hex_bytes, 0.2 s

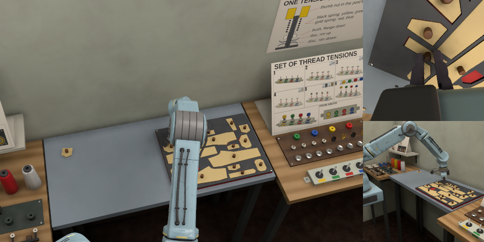R 66 1313 975, 5 99 10, 90 0 -44, 16. Base. Camera 1343, 4 78 63, 100 -5 0

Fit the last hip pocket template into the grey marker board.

7FA7C374A800800800C55800800800
